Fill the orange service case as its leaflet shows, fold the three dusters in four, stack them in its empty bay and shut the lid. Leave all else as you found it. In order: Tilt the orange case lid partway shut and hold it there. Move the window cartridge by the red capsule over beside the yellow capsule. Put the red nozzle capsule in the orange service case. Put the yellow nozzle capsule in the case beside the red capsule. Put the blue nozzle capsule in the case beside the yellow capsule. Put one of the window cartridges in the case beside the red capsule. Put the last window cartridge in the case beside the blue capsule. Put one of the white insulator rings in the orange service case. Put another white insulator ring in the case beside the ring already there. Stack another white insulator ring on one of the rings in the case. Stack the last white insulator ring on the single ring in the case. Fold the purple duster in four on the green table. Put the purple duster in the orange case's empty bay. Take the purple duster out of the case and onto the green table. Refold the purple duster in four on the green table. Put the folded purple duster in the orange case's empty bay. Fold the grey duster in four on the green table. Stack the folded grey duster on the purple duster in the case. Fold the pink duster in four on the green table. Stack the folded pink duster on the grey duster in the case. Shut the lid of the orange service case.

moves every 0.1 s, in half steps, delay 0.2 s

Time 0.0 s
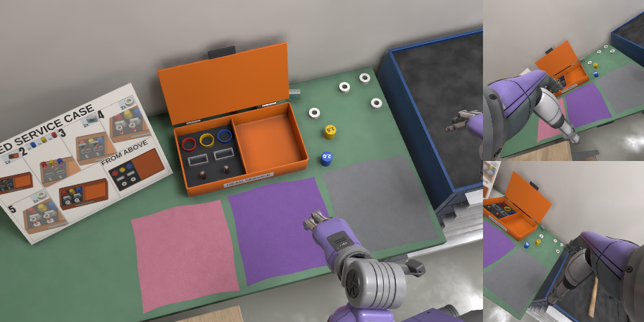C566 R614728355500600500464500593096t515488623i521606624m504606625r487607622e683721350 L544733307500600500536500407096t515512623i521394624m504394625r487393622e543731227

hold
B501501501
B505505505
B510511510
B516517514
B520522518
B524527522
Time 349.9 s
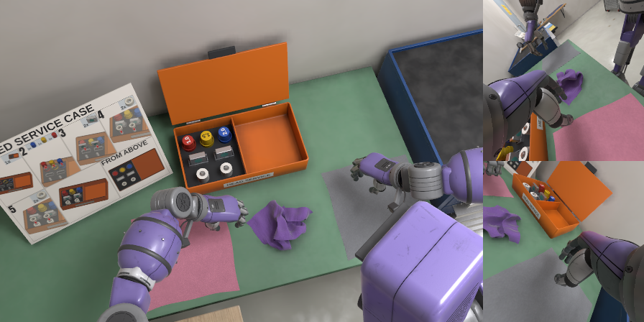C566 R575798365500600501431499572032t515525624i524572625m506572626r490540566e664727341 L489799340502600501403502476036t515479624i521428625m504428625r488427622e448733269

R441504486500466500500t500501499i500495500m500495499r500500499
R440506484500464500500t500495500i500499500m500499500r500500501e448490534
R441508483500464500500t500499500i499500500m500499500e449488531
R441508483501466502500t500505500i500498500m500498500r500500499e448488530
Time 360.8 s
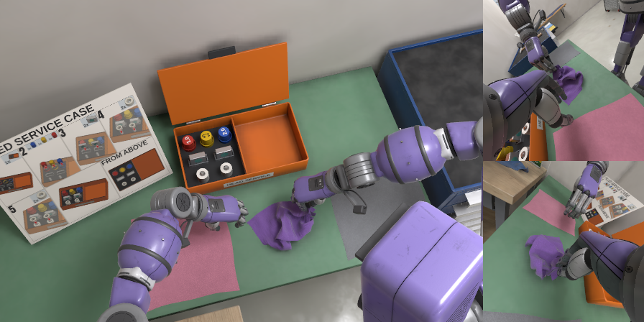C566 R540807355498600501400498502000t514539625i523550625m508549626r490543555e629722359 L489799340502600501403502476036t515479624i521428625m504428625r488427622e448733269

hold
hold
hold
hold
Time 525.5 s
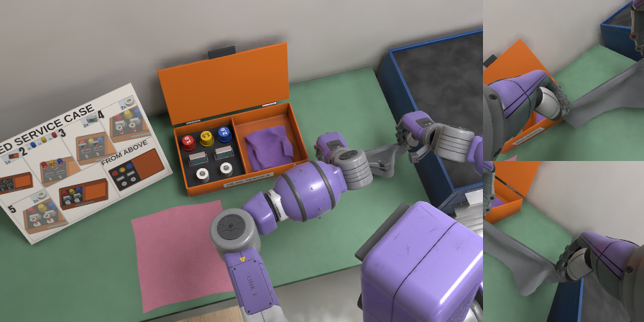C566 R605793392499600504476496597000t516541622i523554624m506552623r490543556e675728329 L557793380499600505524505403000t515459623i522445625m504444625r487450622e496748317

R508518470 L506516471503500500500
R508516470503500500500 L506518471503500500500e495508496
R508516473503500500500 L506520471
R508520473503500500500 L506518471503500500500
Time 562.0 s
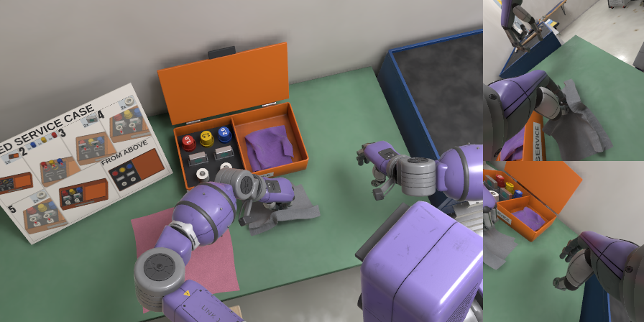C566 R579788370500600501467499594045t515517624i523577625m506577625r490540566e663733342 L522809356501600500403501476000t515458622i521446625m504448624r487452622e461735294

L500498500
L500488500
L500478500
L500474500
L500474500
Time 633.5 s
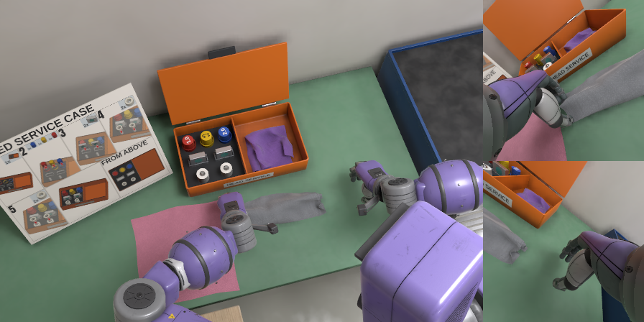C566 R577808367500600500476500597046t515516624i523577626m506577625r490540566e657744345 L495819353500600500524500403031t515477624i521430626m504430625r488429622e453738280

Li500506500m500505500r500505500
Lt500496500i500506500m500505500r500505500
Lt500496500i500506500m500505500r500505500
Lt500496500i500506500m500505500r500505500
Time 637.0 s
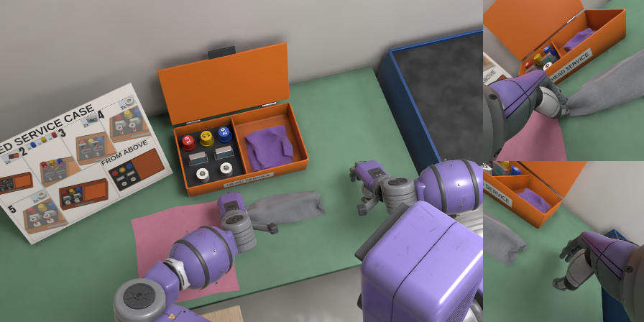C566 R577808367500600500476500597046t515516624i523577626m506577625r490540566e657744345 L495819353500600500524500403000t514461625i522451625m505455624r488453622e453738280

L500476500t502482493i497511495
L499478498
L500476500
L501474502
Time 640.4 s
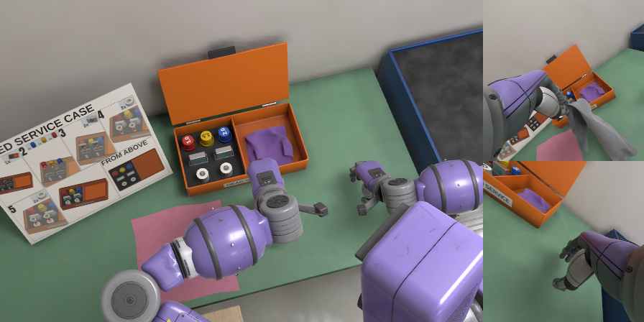C566 R577809367500600500476500597046t515516624i523577626m506577625r490540566e657744345 L514751350495598518524519405000t514460624i522451625m505454624r488453622e456706281

L510442497508500501500
L509448496507500503500
L506466498
hold
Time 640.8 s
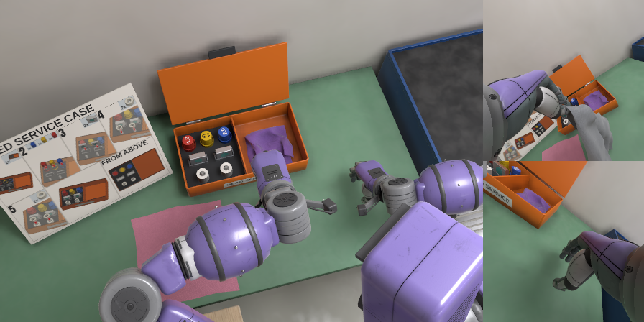C566 R577809367500600500476500597046t515516624i523577626m506577625r490540566e657743345 L516741350494597523523524406000t514460624i522451625m505454624r488453622e458699279

hold
hold
hold
hold
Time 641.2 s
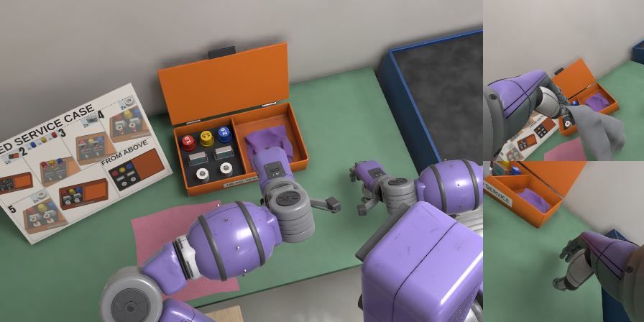C566 R577809367500600500476500597046t515516624i523577626m506577625r490540566e657743345 L517739350494597523523524406000t514460624i522451625m505454624r488453622e458698279

L500500500
hold
hold
hold
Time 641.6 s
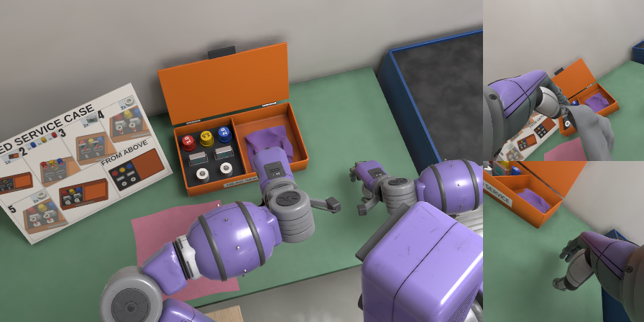C566 R577808367500600500476500597046t515516624i523577626m506577625r490540566e657743345 L517739350494597523523524406000t514460624i522451625m505454624r488453622e458698279

hold
hold
hold
hold
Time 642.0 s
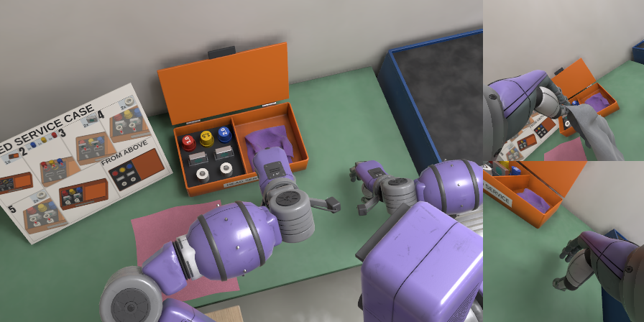C566 R577808367500600500476500597046t515516624i523577626m506577625r490540566e657743345 L517739350494597523523524406000t514460624i522451625m505454624r488453622e458698279

hold
hold
hold
hold
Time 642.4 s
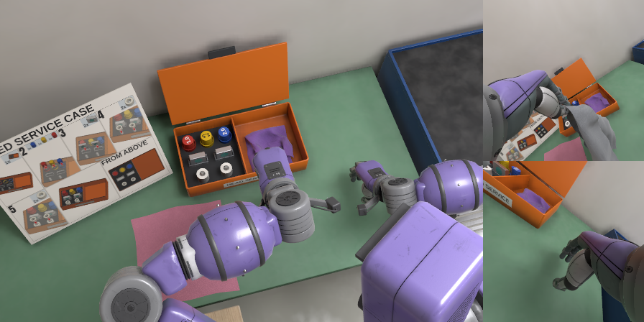C566 R577808367500600500476500597046t515516624i523577626m506577625r490540566e657743345 L517739350494597523523524406000t514460624i522451625m505454624r488453622e458698279

hold
hold
hold
hold
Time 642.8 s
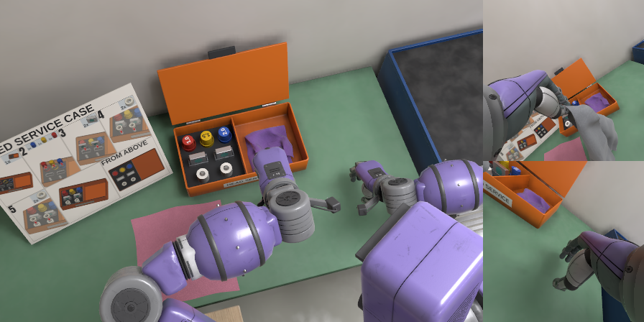C566 R577808367500600500476500597046t515516624i523577626m506577625r490540566e657743345 L517739350494597523523524406000t514460624i522451625m505454624r488453622e458698279

hold
hold
hold
hold
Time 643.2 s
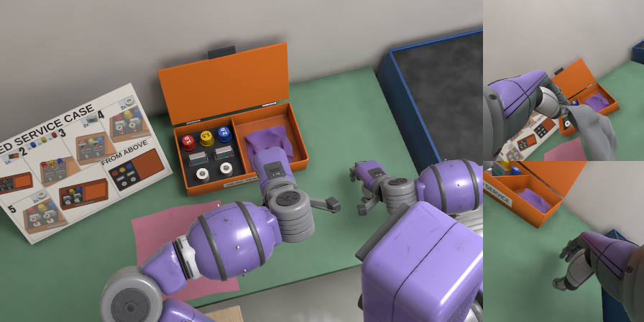C566 R577808367500600500476500597046t515516624i523577626m506577625r490540566e657743345 L517739350494597523523524406000t514460624i522451625m505454624r488453622e458698279

hold
hold
hold
hold
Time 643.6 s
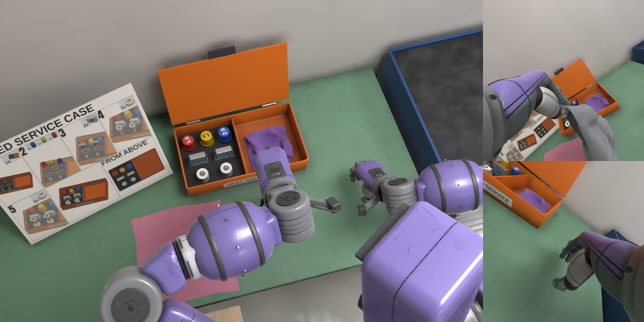C566 R577808367500600500476500597046t515516624i523577626m506577625r490540566e657743345 L517739350494597523523524406000t514460624i522451625m505454624r488453622e458698279

hold
hold
hold
hold
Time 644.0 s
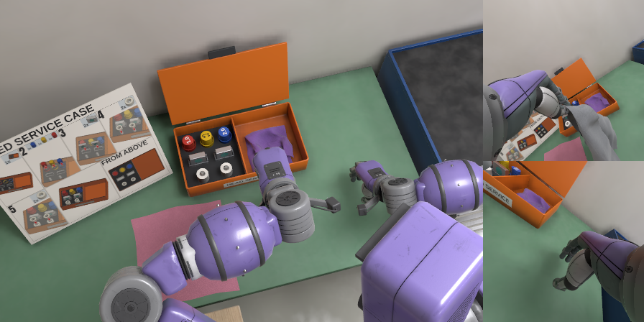C566 R577808367500600500476500597046t515516624i523577626m506577625r490540566e657743345 L517739350494597523523524406000t514460624i522451625m505454624r488453622e458698279

hold
hold
hold
hold
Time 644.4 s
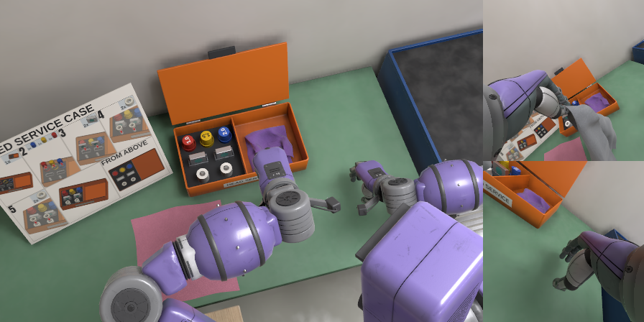C566 R577808367500600500476500597046t515516624i523577626m506577625r490540566e657743345 L517739350494597523523524406000t514460624i522451625m505454624r488453622e458698279

hold
hold
hold
hold
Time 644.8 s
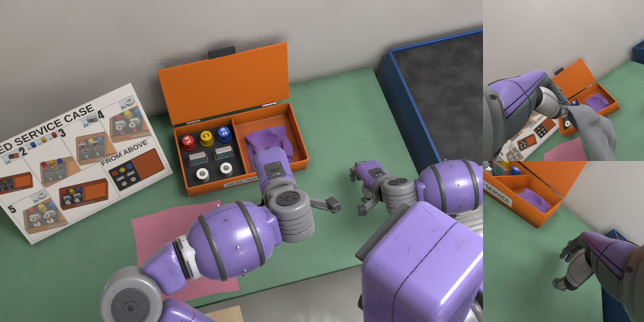C566 R577808367500600500476500597046t515516624i523577626m506577625r490540566e657743345 L517739350494597523523524406000t514460624i522451625m505454624r488453622e458698279

hold
hold
hold
hold
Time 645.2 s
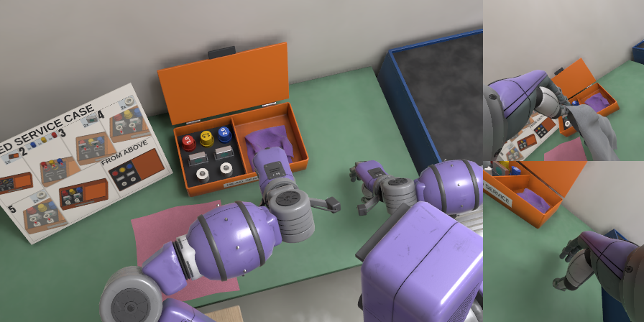C566 R577808367500600500476500597046t515516624i523577626m506577625r490540566e657743345 L517739350494597523523524406000t514460624i522451625m505454624r488453622e458698279

hold
hold
hold
hold
hold
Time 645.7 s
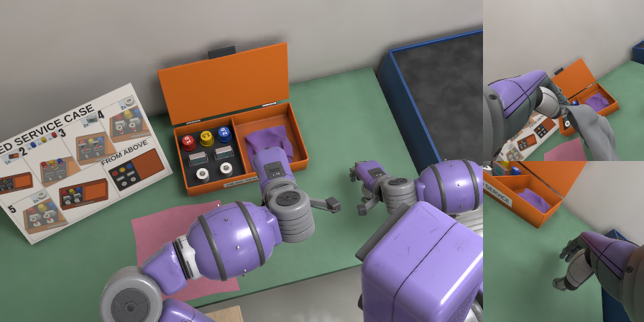C566 R577808367500600500476500597046t515516624i523577626m506577625r490540566e657743345 L517739350494597523523524406000t514460624i522451625m505454624r488453622e458698279

hold
hold
hold
hold
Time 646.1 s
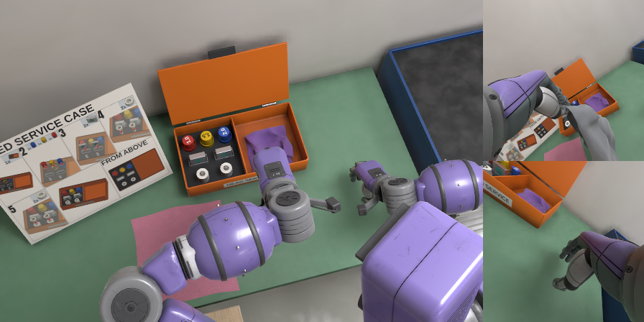C566 R577808367500600500476500597046t515516624i523577626m506577625r490540566e657743345 L517739350494597523523524406000t514460624i522451625m505454624r488453622e458698279

hold
hold
hold
hold
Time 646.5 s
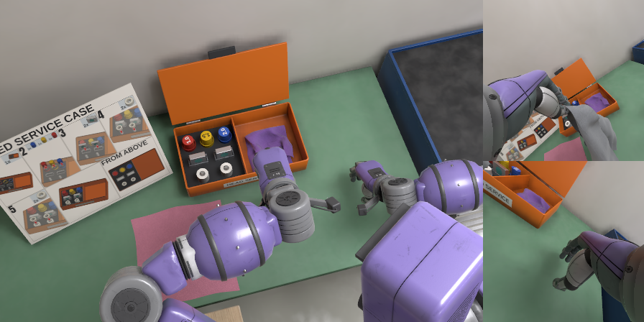C566 R577808367500600500476500597046t515516624i523577626m506577625r490540566e657743345 L517739350494597523523524406000t514460624i522451625m505454624r488453622e458698279

hold
hold
hold
R491494491506490505500t500502500i500498500m500499500
R485488482514478510500t500507499i500496499m500497499r500500499
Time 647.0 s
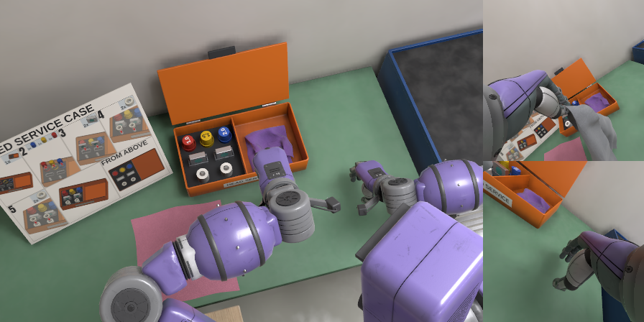C566 R577808367500600500476500597046t515516624i523577626m506577625r490540566e657743345 L517739350494597523523524406000t514460624i522451625m505454624r488453622e458698279

R481484477516474513500t500502500i500498500m500499500r501500500
R482484478516474513500t500499500i500501500
R482486478516474513500r500500501
R482486478516474513500
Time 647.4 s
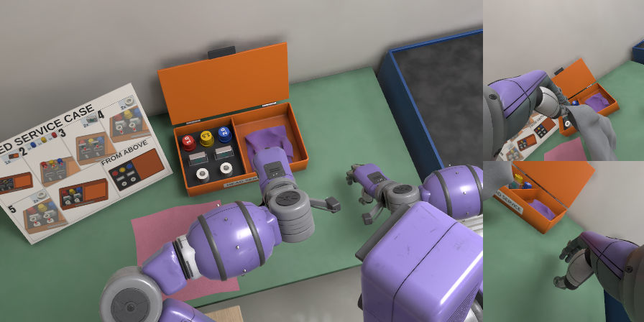C566 R573806364493599509462489592041t515520624i523575625m506576625r490540565e661744342 L517739350494597523523524406000t514460624i522451625m505454624r488453622e458698279

R482486478518474514500
R482486478518474514500
R481486479516474513500
R482486481516474513500
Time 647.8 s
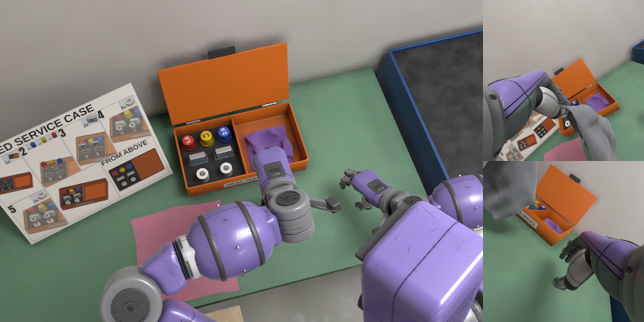C566 R569803360481596519447474581044t515517624i523576625m506576625r490540566e665744338 L517739350494597523523524406000t514460624i522451625m505454624r488453622e458698279

R482486481518474514500
R482486478518474514500
R482486478516474513500
R483486480516474513500
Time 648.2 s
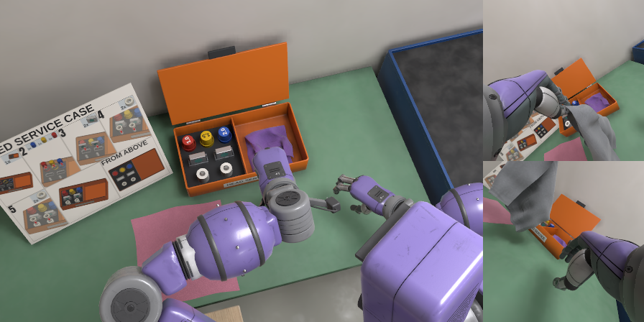C566 R564799356468591526437459565044t515517624i523576625m506576625r490540566e669745334 L517739350494597523523524406000t514460624i522451625m505454624r488453622e458698279

R482488481516474513500
R483488483516476513500
R490492490510484507500
hold
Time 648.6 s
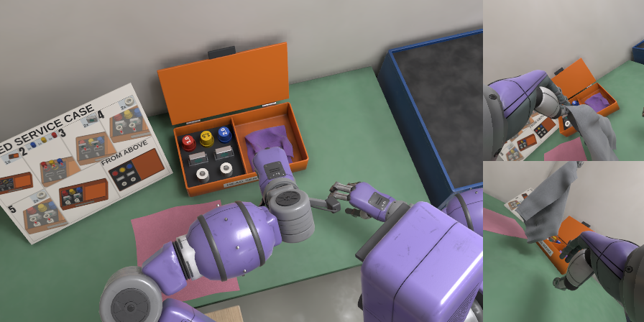C566 R560796352453583530430444544044t515517624i523576625m506576625r490540566e671745331 L517739350494597523523524406000t514460624i522451625m505454624r488453622e458698279

hold
hold
R494498499486502508500t500505500i500495500m500495500
R489494498473502514500
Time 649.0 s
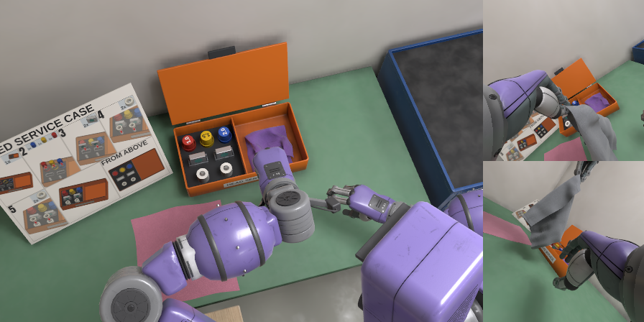C566 R559796351452582530429443542044t515517624i523576625m506576625r490540566e671745331 L517739350494597523523524406000t514460624i522451625m505454624r488453622e458698279

R486492498469502515500i500495500m500495500e496494508
R486494498468502513500t500504500i500496500m500496500
R486494498468502513500i500497500
R486494498469502515500t499500500i500499500m500499500
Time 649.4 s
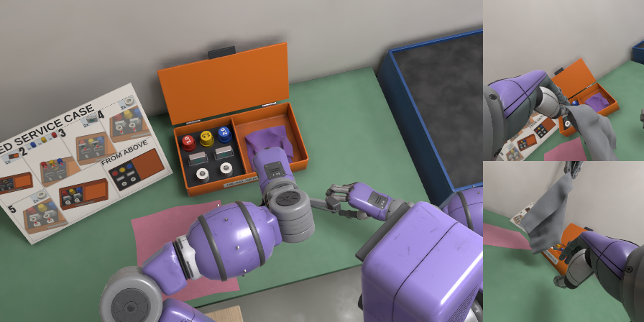C566 R557794350445582516435446553034t515522624i523571625m506571625r490540566e670744332 L517739350494597523523524406000t514460624i522451625m505454624r488453622e458699279

R488494496469502515500t500504499i500497499m500498499r500500499
R488494496469502515500t500501500i500499500m500499500r501500500
R486494498469502515500t500503500i500498500m500498500r501500500
R486496498469502515500t500507499i500496499m500496499r500500498
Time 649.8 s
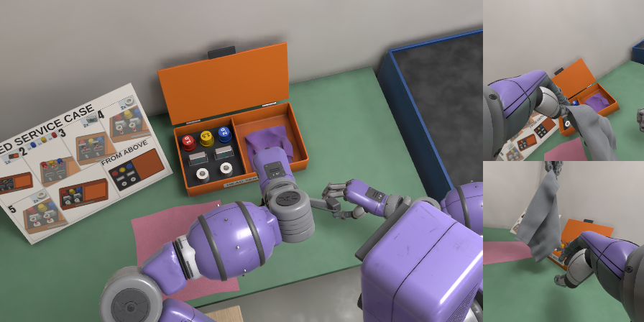C566 R554793349436577498441453566028t515525624i523568625m506568625r490540566e670745332 L517739350494597523523524406000t514460624i522451625m505454624r488453622e458699279

R486496498469502515500t500500501i500501500m500501500r499500500
R488494496469502515500
R488494496469502515500t500496501
R487496495469502515500r500500501
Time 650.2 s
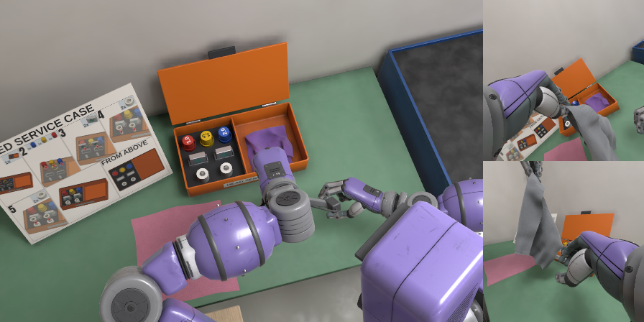C566 R550791348428567482447463576024t515528624i523566625m506567625r490540565e669748332 L517739350494597523523524406000t514460624i522451625m505454624r488453622e458699279

R485498496469502515500
R485496496469502515500
R487496495469502515500
R487496495469502515500
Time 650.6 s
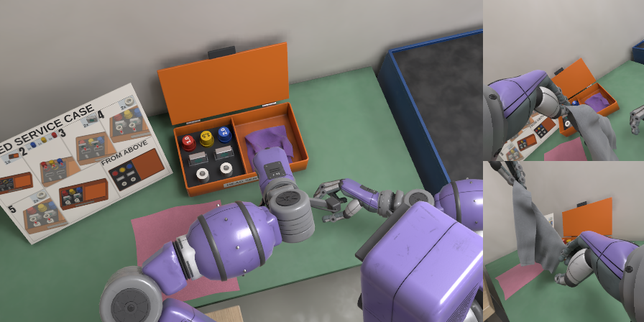C566 R547790346421553469451477584028t515525625i523568625m506568625r490540566e668753332 L517739350494597523523524406000t514460624i522451625m505454624r488453622e458699279

R485498496469502515500
R485498496467502516500
R484496494469502515500
R484496494469502515500
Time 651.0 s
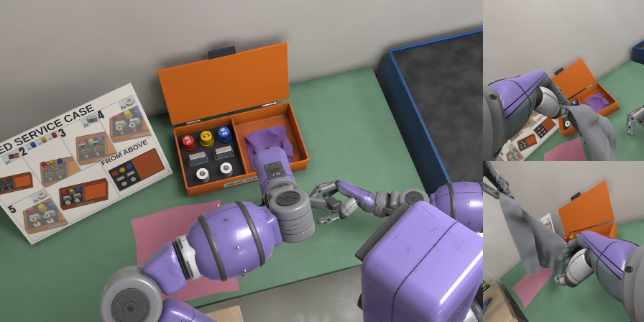C566 R544789345416536459454491588028t515525625i523568625m506568625r490540566e666759329 L517739350494597523523524406000t514460624i522451625m505454624r488453622e458699279

R483498493469504515500
R479498491469502515500
R473498490469502515500
R468498489472502512500
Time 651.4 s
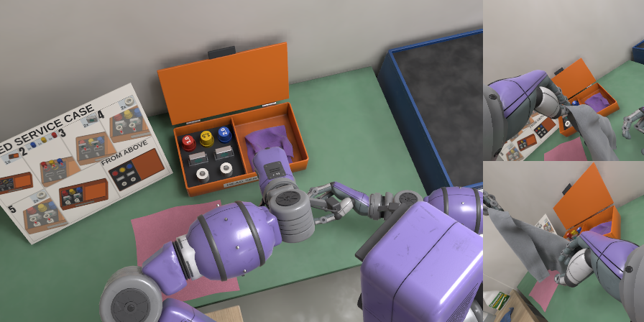C566 R540787343412516455455507589028t515525625i523568625m506568625r490540566e664767327 L517739350494597523523524406000t514460624i522451625m505454624r488453622e458699279

R460500484483502507500
R456502482
R469502488500500500500
hold
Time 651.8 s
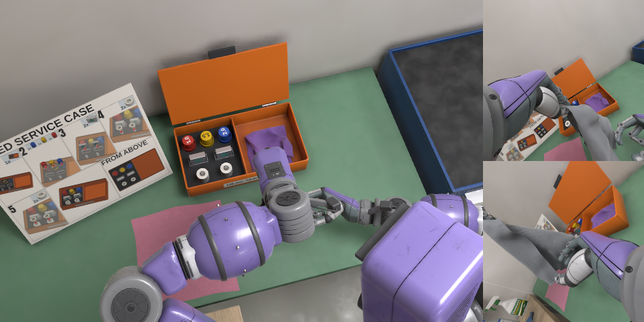C566 R532786341411502454455518588028t515525625i523568625m506568625r490540566e657774327 L517739350494597523523524406000t514460624i522451625m505454624r488453622e458699279

hold
hold
hold
hold
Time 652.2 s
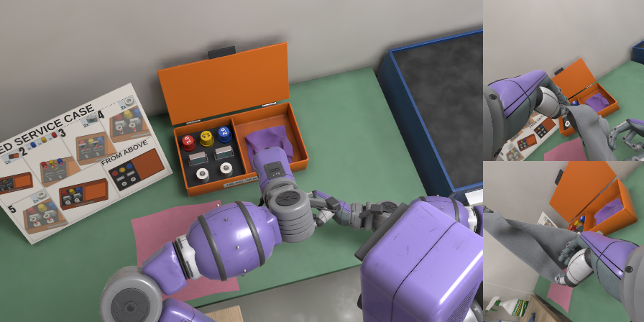C566 R530787339411502454455518588028t515525625i523568625m506568625r490540566e656774328 L517739350494597523523524406000t514460624i522451625m505454624r488453622e458699279

hold
hold
hold
hold
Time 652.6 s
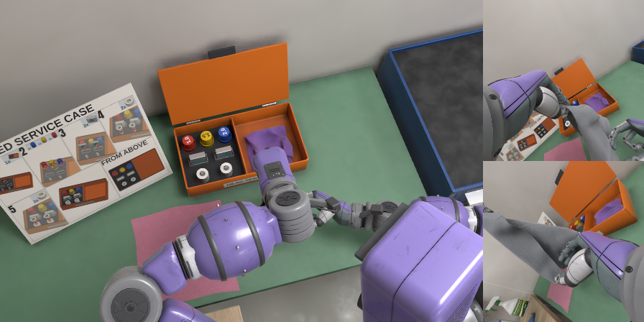C566 R530787339411502454455518588028t515525625i523568625m506568625r490540566e656774328 L517739350494597523523524406000t514460624i522451625m505454624r488453622e458699279

hold
hold
hold
hold
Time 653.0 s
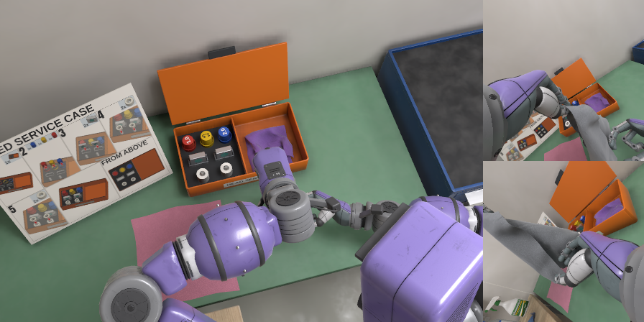C566 R530787339411502454455518588028t515525625i523568625m506568625r490540566e656774328 L517739350494597523523524406000t514460624i522451625m505454624r488453622e458699279

hold
hold
hold
hold
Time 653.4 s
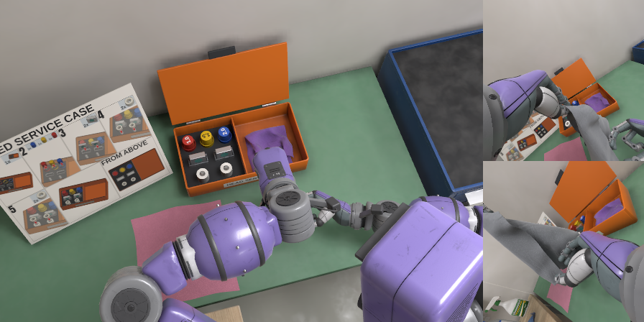C566 R530787339411502454455518588028t515525625i523568625m506568625r490540566e656774328 L517739350494597523523524406000t514460624i522451625m505454624r488453622e458699279

hold
hold
hold
hold
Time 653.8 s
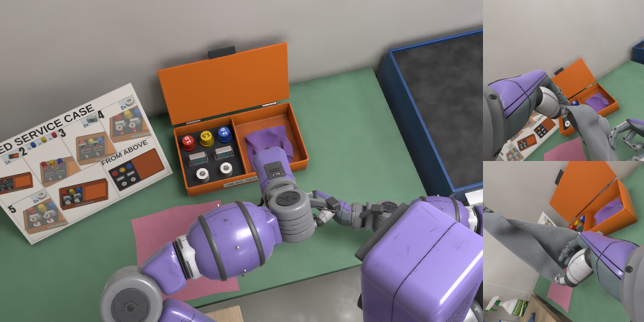C566 R530787339411502454455518588028t515525625i523568625m506568625r490540566e656774328 L517739350494597523523524406000t514460624i522451625m505454624r488453622e458699279

hold
hold
hold
hold
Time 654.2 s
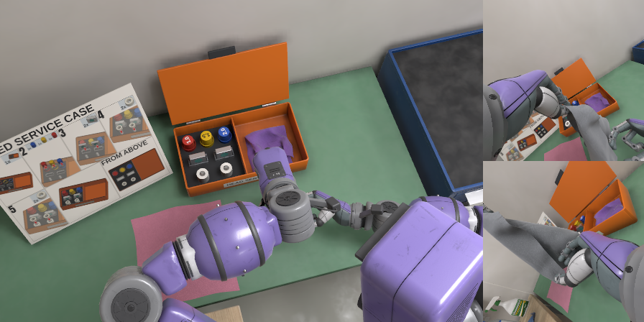C566 R530787339411502454455518588028t515525625i523568625m506568625r490540566e656774328 L517739350494597523523524406000t514460624i522451625m505454624r488453622e458699279

hold
hold
hold
hold
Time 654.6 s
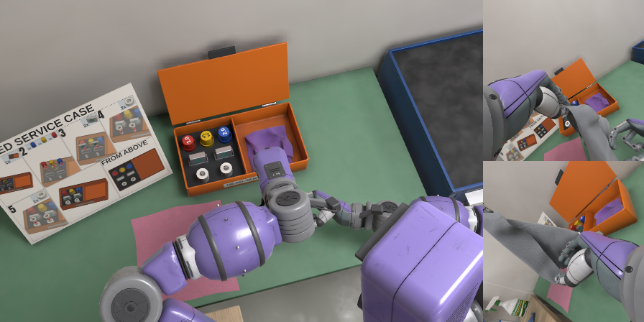C566 R530787339411502454455518588028t515525625i523568625m506568625r490540566e656774328 L517739350494597523523524406000t514460624i522451625m505454624r488453622e458699279

hold
R492502499
R482502495
R479502491
R481502487e485516496
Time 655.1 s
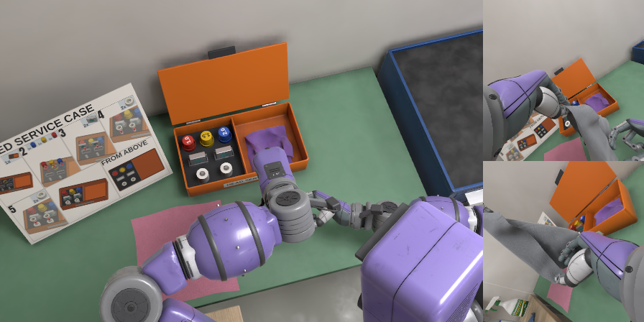C566 R529787339411502454455518588028t515525625i523568625m506568625r490540566e654775328 L517739350494597523523524406000t514460624i522451625m505454624r488453622e458699279

R485502482
R488502479
hold
R497500495
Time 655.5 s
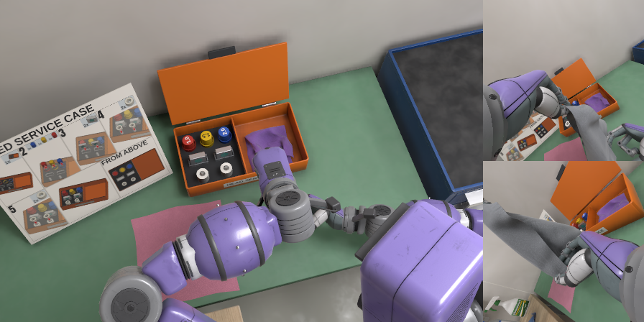C566 R525787336411502454455518588028t515525625i523568625m506568625r490540566e652778327 L517739350494597523523524406000t514460624i522451625m505454624r488453622e458699279

hold
hold
hold
hold
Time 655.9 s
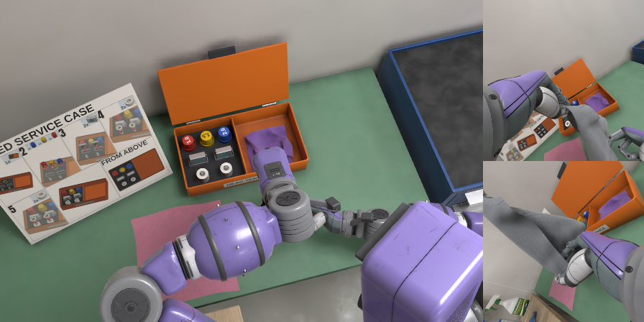C566 R524787335411502454455518588028t515525625i523568625m506568625r490540566e651779327 L517739350494597523523524406000t514460624i522451625m505454624r488453622e458699279

Rt500504500i500498500m500498500
Rt500506500i500496500m500496500
Rt500506500i500496500m500496500
Rt500505500i500495500m500496500
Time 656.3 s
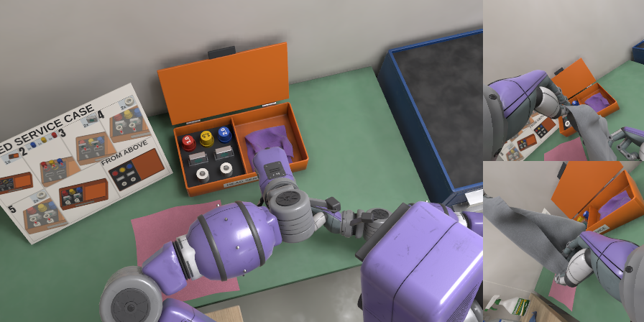C566 R524787335411502454455518588026t515527625i523567625m506568625r490540566e651779327 L517739350494597523523524406000t514460624i522451625m505454624r488453622e458699279

Rt500505500i500495500m500496500
Rt500505500i500495500m500496500
Rt500505500i500495500m500496500
Rt500505500i500495500m500496500
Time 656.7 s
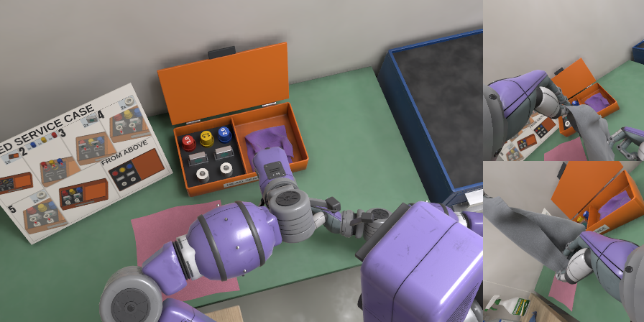C566 R524787335411502454455518588013t515533625i523561625m506562625r490540566e651779327 L517739350494597523523524406000t514460624i522451625m505454624r488453622e458699279

Rt500505500i500495500m500495500
Rt500505500i500495500m500495500
Rt500506500i500495500m500495500
Rt500506500i500494500m500495500
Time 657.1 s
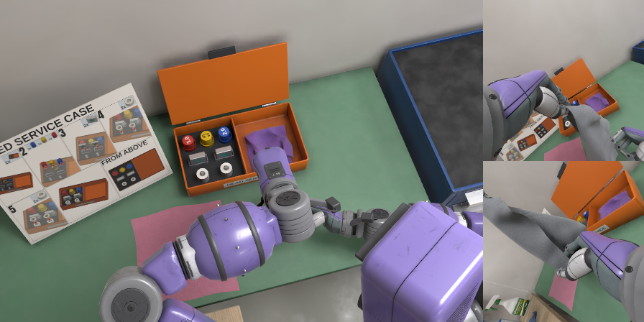C566 R524787335411502454455518588002t515539625i524555626m506557625r490540566e651779327 L517739350494597523523524406000t514460624i522451625m505454624r488453622e458699279

Rt500506499i500494499m500495500
Ri500493498m500494499
Rt500503499i499494498m500493499
Rt501511497i498496499m500496498r500500499
